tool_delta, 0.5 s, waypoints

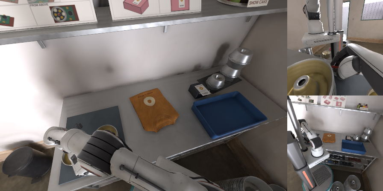R -209 742 138, 63 77 11, 38 -18 -91, 7, tips 20 52 177, 34 80 178, 10 81 179, -15 61 79, -31 60 72. Base. Head 26 50. Camera 1645, 0 77 64, 100 0 0

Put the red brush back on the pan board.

R495498506500499500493t503525491i497487495m499489495r501500500l500500500 B500500500
